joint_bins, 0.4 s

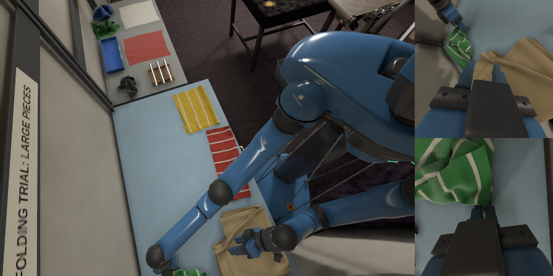R joints 12 58 32 17 -81 -62, 759 -294 818, 22 25 -94, 75 -67 0, 12. L joints -38 24 116 2 -97 -62, 522 -133 958, 51 -43 -74, -81 4 -58, 43. Torso joints 562. Base. Camera 505 -236 1826, -31 -26 -91, -58 81 -4

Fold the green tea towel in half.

127 122 139 128 123 130 32 128 128 128 128 128 128 116 128 128 128 128
